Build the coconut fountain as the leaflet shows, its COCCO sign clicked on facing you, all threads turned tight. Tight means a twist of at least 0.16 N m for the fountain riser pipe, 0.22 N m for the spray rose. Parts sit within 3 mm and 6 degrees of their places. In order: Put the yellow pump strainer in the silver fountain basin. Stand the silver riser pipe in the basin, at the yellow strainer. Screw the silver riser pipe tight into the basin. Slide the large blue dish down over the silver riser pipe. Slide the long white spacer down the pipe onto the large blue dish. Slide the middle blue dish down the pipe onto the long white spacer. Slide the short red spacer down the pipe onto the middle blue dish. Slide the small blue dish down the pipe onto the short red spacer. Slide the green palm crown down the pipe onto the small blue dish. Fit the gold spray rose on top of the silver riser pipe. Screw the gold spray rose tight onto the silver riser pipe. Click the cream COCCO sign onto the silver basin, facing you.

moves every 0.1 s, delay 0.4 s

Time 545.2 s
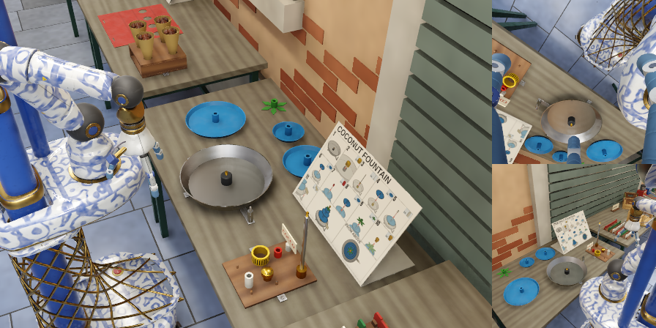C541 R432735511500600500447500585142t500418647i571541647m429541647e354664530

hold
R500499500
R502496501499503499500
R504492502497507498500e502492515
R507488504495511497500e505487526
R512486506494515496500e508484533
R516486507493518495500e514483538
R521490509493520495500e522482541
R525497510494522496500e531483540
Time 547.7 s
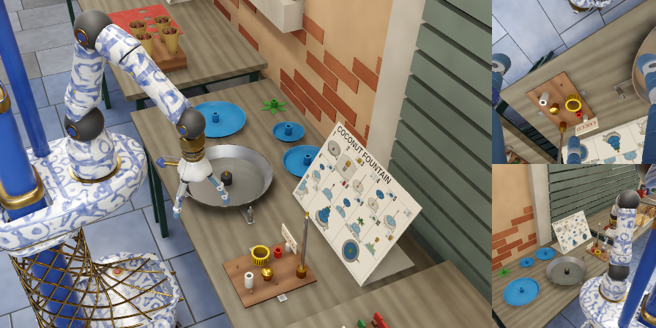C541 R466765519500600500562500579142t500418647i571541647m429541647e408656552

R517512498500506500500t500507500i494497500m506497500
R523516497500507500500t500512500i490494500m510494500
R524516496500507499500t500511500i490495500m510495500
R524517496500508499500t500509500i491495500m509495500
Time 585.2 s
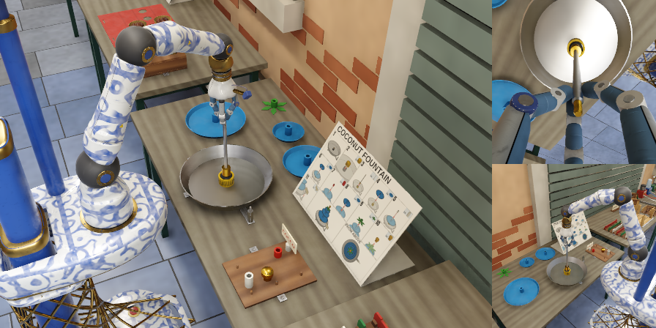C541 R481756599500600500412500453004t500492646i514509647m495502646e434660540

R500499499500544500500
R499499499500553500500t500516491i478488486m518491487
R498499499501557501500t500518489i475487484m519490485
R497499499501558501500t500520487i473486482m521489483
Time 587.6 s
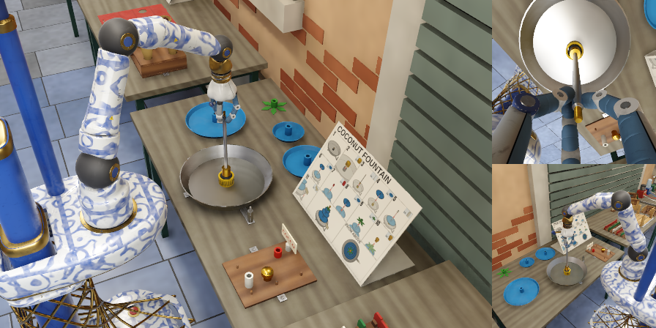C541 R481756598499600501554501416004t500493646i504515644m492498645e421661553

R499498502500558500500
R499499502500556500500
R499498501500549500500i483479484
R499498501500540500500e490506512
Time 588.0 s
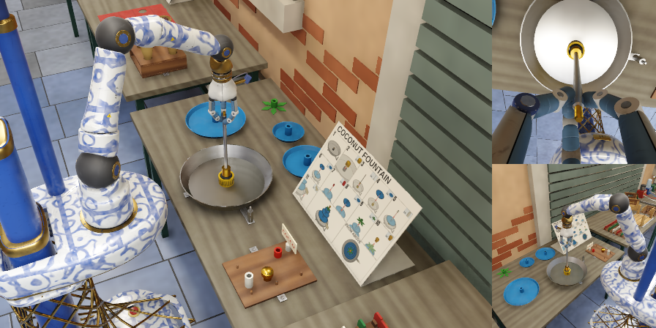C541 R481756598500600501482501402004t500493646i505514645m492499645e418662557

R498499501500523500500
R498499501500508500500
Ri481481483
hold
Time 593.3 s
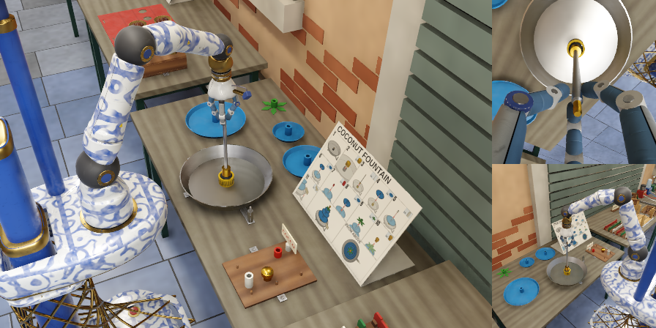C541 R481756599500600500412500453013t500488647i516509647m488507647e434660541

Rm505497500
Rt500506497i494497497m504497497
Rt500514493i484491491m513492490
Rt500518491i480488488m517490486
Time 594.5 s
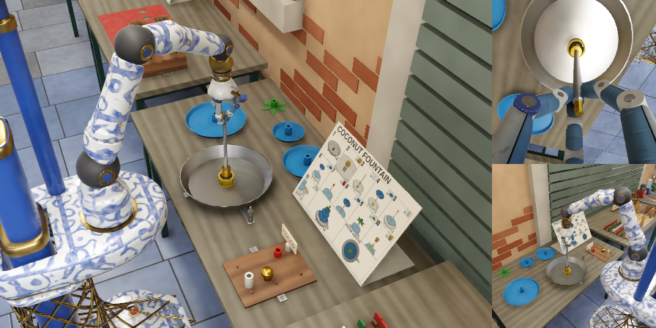C541 R482756599500600501400500503003t500493646i516507646m497503645e433660542

R495499499500558501500
R494499499500558501500
R493499500500558501500e490499507
R492499502501558501500i473488483m521487482
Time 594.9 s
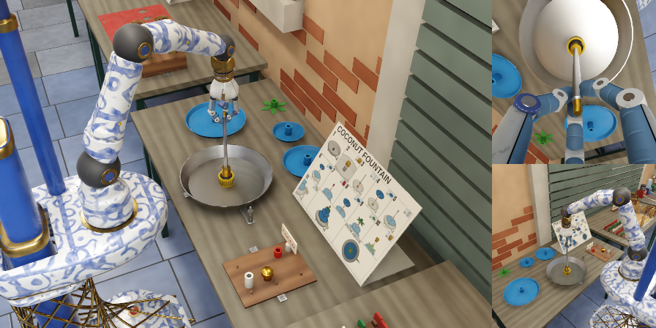C541 R483756598500600500437500578003t500492646i516506646m497503645e431660544

R491499503501558501500
R491499504501559502500
R492499506501559502500
R492499508501558501500
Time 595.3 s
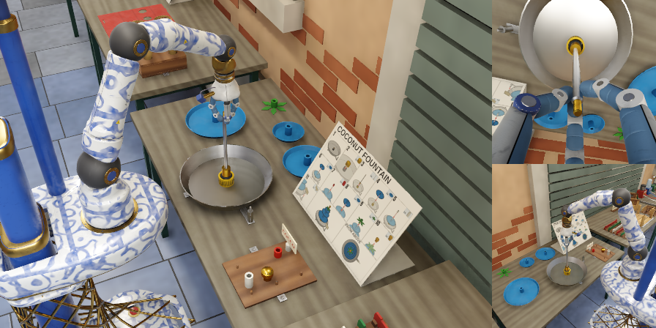C541 R483756597500600500518500598003t500492647i516506646m497503645e428660547

R493499509502557500500
R494499510502558500500
R496499510502558500500
R498499510501558500500e491502511
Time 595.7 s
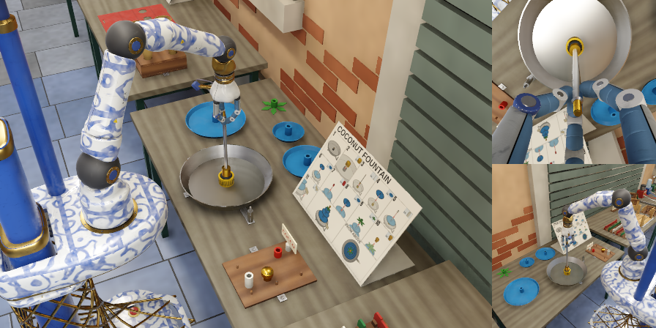C541 R482756596499600500587501550003t500492647i514508646m495502645e426660549

R500499508501558500500e491503512
R501499507501558500500i484479485
R501498505501558499500
R501498504501558499500i485478485
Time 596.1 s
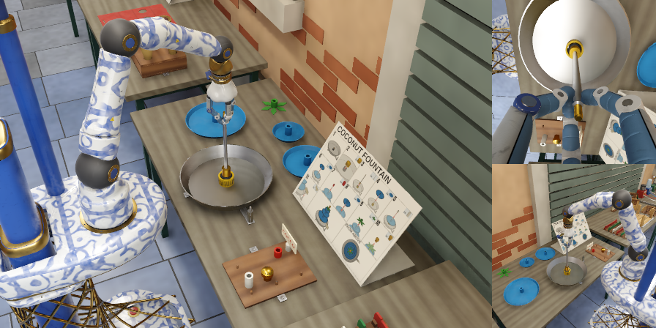C541 R481757597499600500594501466004t500493646i506514644m492499645e422661552

R501499504501558499500m526490481
R501499503501558500500
R500499502500558500500
R500499502500558500500
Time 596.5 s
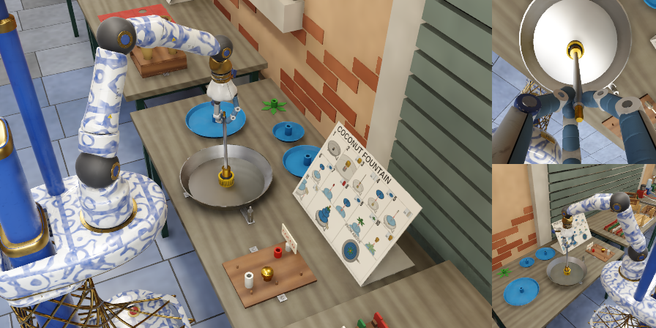C541 R481757598500600500535500407004t500493646i506514645m492499645e419662555

R499499501500557500500i483479484e488507514
R499499501500550500500
R499499501500539500500e490507513
R498499501500523500500
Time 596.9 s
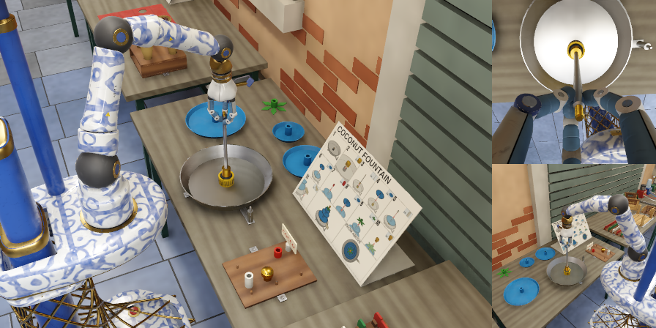C541 R482757598500600500452500412004t500493646i508513645m493500645e416663560

R498499501i480482483
hold
hold
R498498500t500511494i489490493m513494492e497502503
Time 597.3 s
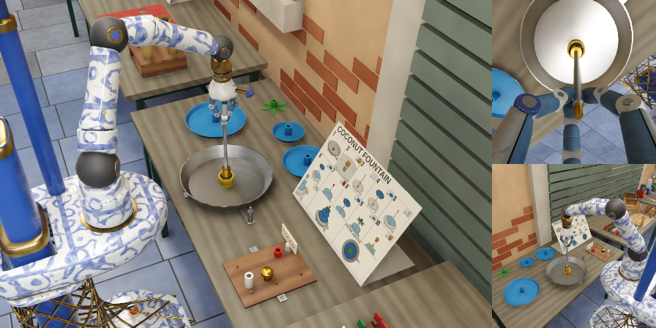C541 R482757598500600500418501443004t500493647i510512645m493500645e412666565

Rt500499500i499500500m501500500e496503505
Ri501500500m499501500
Rt500499500i501501500m499501500e497503504
Rt500499499i502501499m499501499
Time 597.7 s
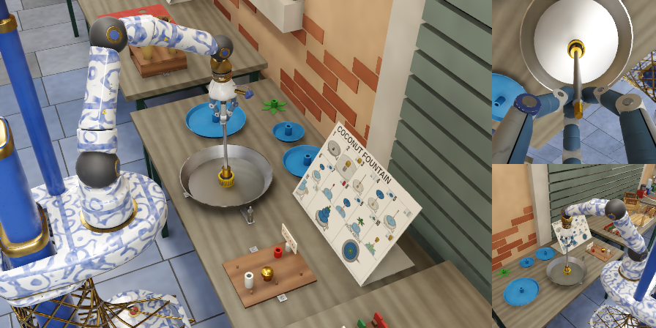C541 R482757598500600500417500444005t500492647i510512646m493500645e412666565

Rt500499499i502501499m499502499
R500499500500496500500t500490499i509502500m492507500
R500499500500489500500t500485500i514504501m487510501
R500500500500480500500t500484500i516505501m485511501
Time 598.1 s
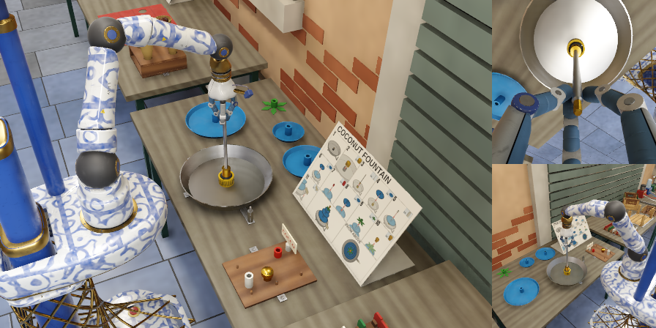C541 R481756598500600500417500444009t500489647i512513646m491501646e411668567

R500500500500473500500i510503501m490508501
R500500500500465501500t500495500i504500501m494505501
R500500500498458501500i500498500
R501502500495453501500i498498500
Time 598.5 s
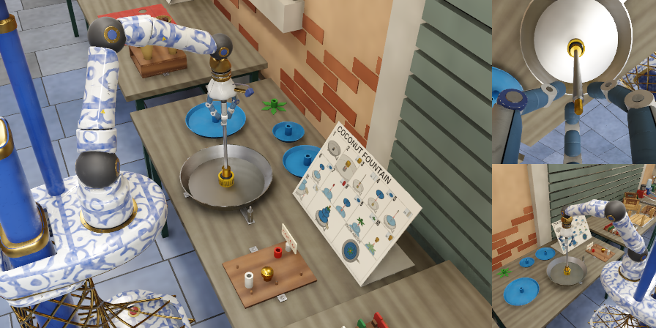C541 R481756599500600500428500431034t500475647i524516646m480509646e411667566

R500504502492450501500i497498500
R499506502488448499500m500501500
R498508503485447496500
R497509502485448492500
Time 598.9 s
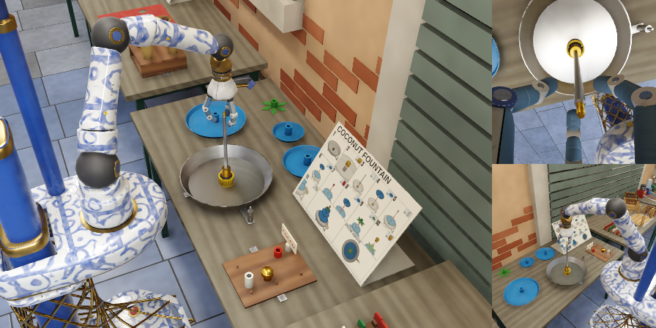C541 R481757598500600495489495401044t500470647i527516647m474514647e415665563

R496509501485450489500
R495509500487454487500e474494496
R496510500490459486500
R496514500493465487500
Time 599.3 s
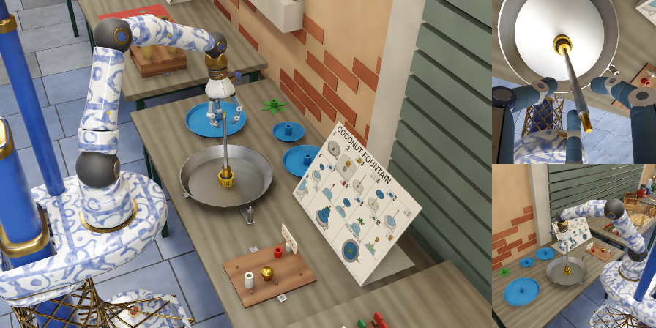C541 R481760599514597481554476419043t500470647i526515647m474515647e413667565

R497518499496472489500
R498524499498482492500
R499529499499490495500
R499535500500496498500
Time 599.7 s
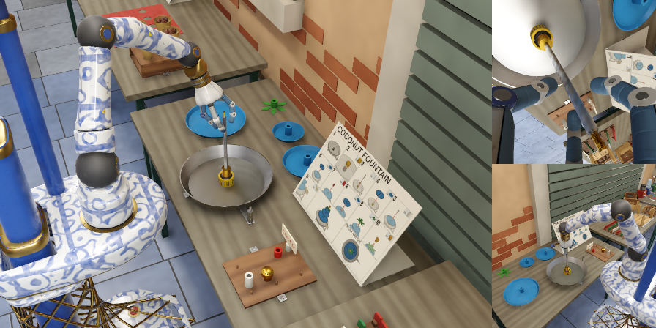C541 R480765599544588484583453470043t500470647i526515647m474515647e403664562

R499538500
R500540500
R500541500
R500541500
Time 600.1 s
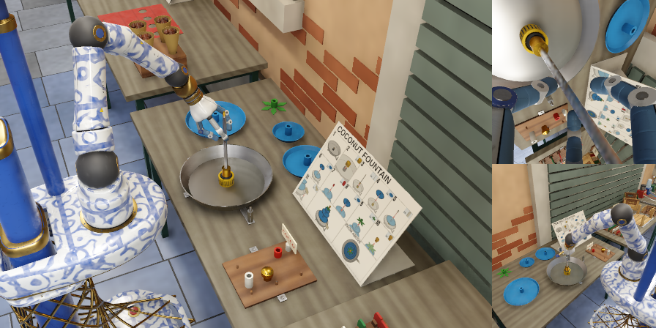C541 R480779599554584491583446487043t500470647i525515647m474515647e399668569

R500539501
R500534500
R499529500
R499521500
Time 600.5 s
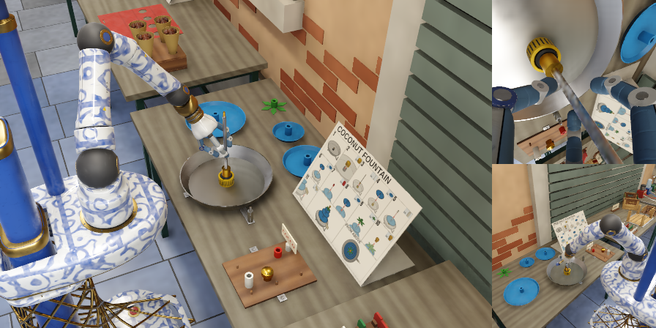C541 R480795599554584491583445486043t500470647i525515647m474515647e400680581

R500513500
R500506500
hold
Rm503497499
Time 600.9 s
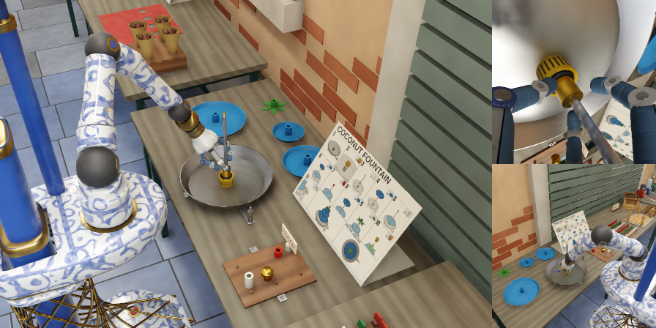C541 R480808599554584491583445486043t500470647i525515647m474516647e400690588

hold
Rt500503500i497498500m502498499
Rt500505500i495497500m502499499
Rt500505500
R500500500t500505500i495497500
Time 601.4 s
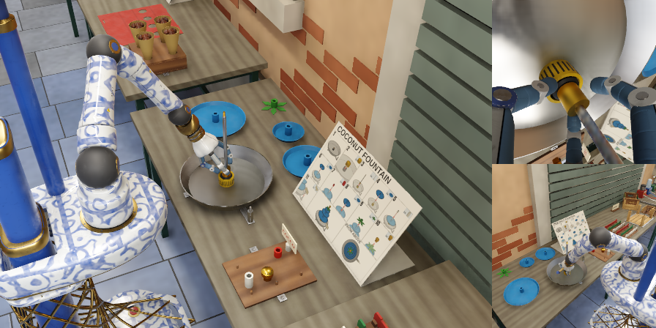C541 R480810599554584491583446486045t500470647i525515647m472516647e400691589

Rt500505500i495497500m502499500
Rt500505500i495497500
Rt500505500i495497500
Rt500505500i495497500
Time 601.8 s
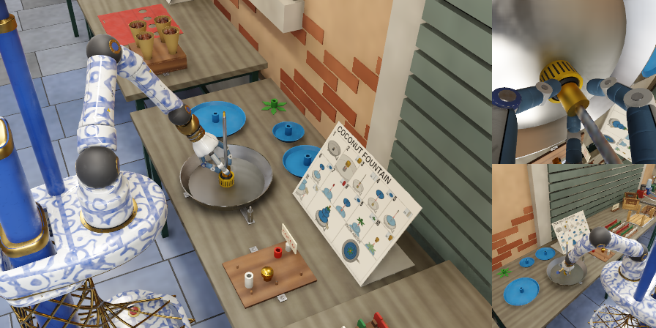C541 R480810599554584492583446486037t500477647i520512647m471517647e400691589

Rt500505500i495497500
Rt500505500i495497500
Rt500505500i497498499
Rt500503499i495497498m506497498
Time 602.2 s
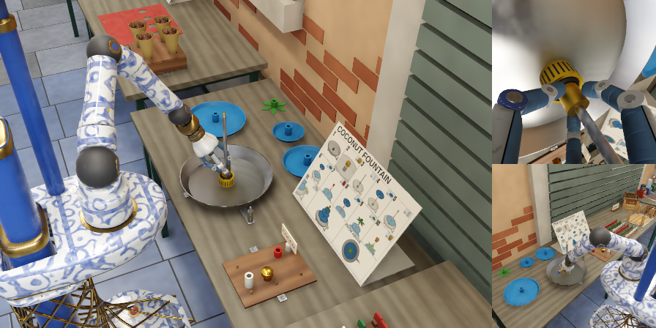C541 R480810599554584492583446486028t500483647i514508647m471517648e400691589

Rt500508496i488493493m514492495
Rt500511493i484491490m519489492
Rt500510494m518490493
R500499500500504500500i485494491
R501499501500509500500i486497493m519490493
R501499501500513500500i486498493m519489492
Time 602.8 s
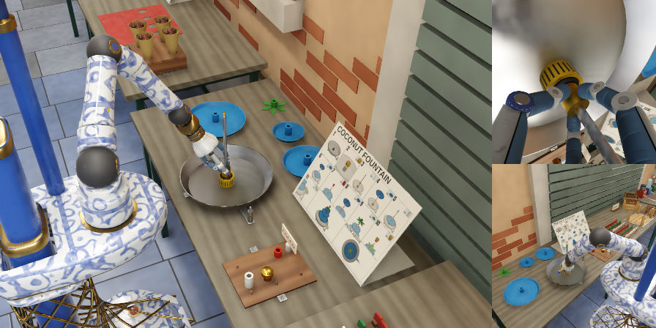C541 R480810599554584492583446486021t500488646i511504646m472516647e400691589

R502499501500514500500t500509496i485498493
R502499501500514500500i484499493m519488492
R502499501500514500500t500509495m520487491
R502499501500514500500t500510495i483499492
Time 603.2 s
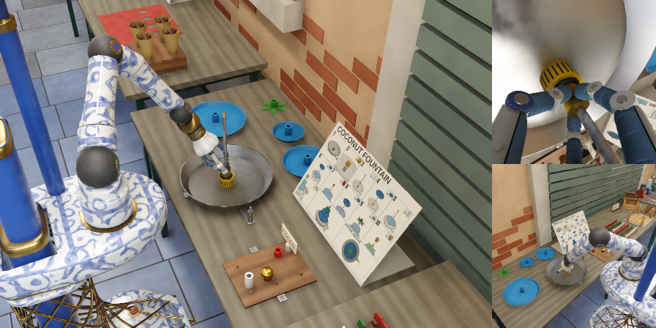C541 R480810599552584486581446476020t500489645i510503645m472516647e402692590

R502499501499513500500m521487491
R502499501499513500500i482499491
R502499500500514500500i482500491m522487490
R502499500500514499500t500511494m522486490
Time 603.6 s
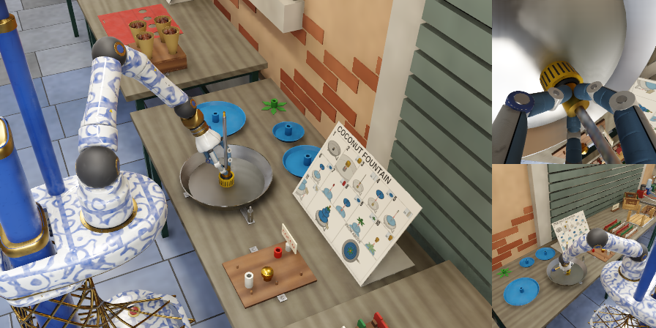C541 R481810600548584475574446460020t500489645i510503645m472516647e404695591

R502499500500514499500i480500490m523485489
R502499500500514500500t500512494m523484489
R503499500500513500500i480501490m522483489
R502499499499510500500
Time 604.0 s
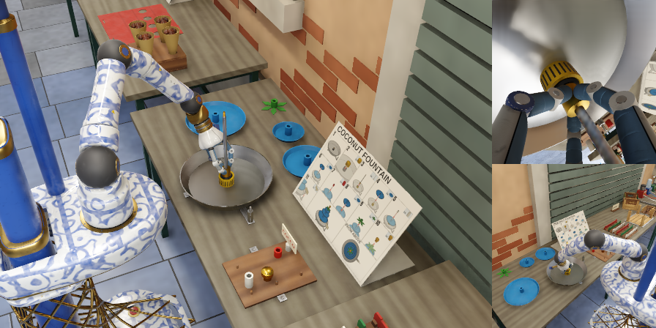C541 R481810600542584466564446446019t500489645i510502645m472517647e407698593

R501499499499507500500
R501499499500505500500t500511494i480503491m522482488
R501499499500505500500
R500500500500500500500i480504491m521481488
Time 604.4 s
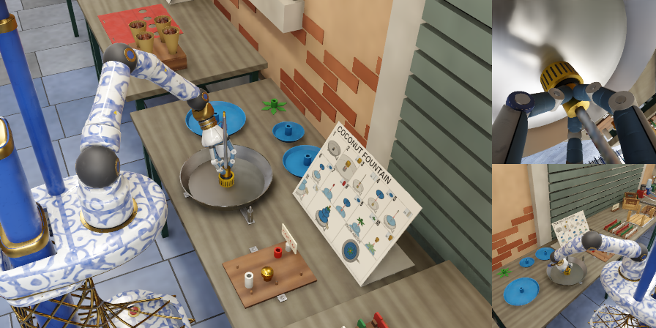C541 R482810600535584459554446435019t500490645i509502645m472517647e410701594

hold
Rt500509495i481505492
hold
hold
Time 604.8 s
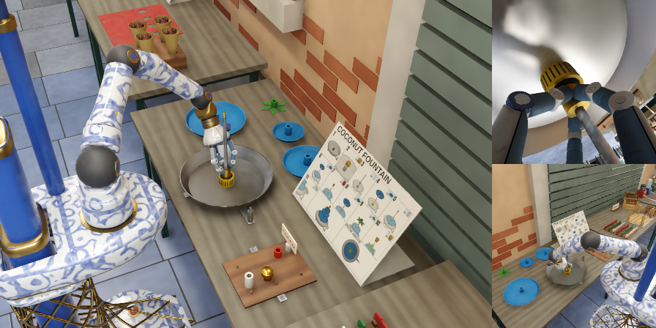C541 R482810600533585458551447433018t500490644i508502645m472517647e411702594

R500499499t500508496i484501493m521484490
R500498499t500504498i493500497m509491496
Rt500499500i500501500m499500500
Ri501501500m499501500
Rt500499500i501502500m499501500
R500497499t500499500i501503500m499501500
R500488499t500497500i503504500m497502500
R498477500500499500500t500484500i514512500m493504499
R493469503500495500500t500481500i516512501m495502499
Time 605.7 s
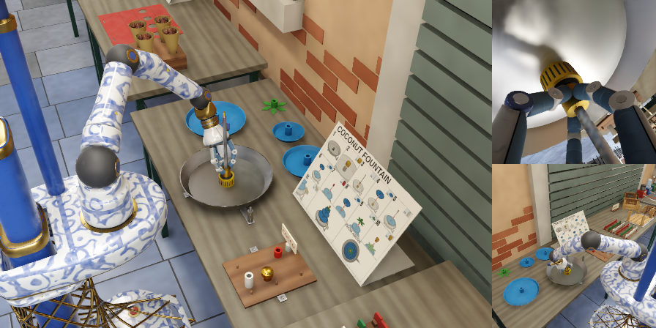C541 R482810600533585458552447433022t500488645i511502645m470518648e411701594

R487466507500491500500t500486501i512508501m498500499
R482469510499487500500t500496501i505503501m502498500
R480474513499483499500m504498500
R479478517499482499500m504498500
